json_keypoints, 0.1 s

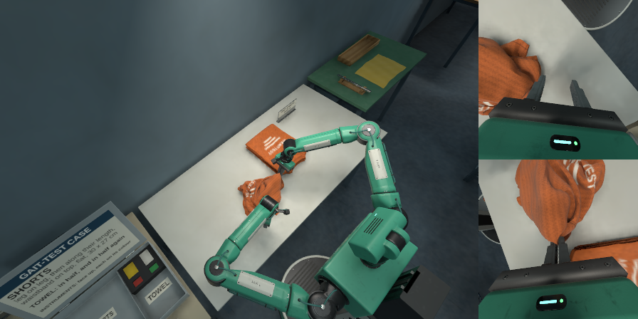R 625 -173 957, -1 26 -97, 100 -1 -1, 4. L 490 76 914, 1 0 -100, -52 86 0, 52. Base. Camera 182 487 2240, 44 -36 -82, -68 -73 -4
{"right": {"points": [625.7, -203.5, 1073.1, 613.0, -172.5, 957.3, 636.9, -172.6, 957.1]}, "left": {"points": [489.2, 76.2, 1033.9, 471.3, 107.1, 913.9, 508.5, 45.6, 914.0]}, "base": [0.0, 0.0, 0.000]}

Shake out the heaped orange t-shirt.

{"right": {"points": [625.9, -204.0, 1073.1, 615.1, -172.9, 957.3, 635.1, -173.0, 957.1]}, "left": {"points": [490.4, 55.9, 1032.1, 474.2, 87.9, 912.1, 507.6, 24.3, 912.1]}, "base": [-0.1, -0.1, -0.001]}
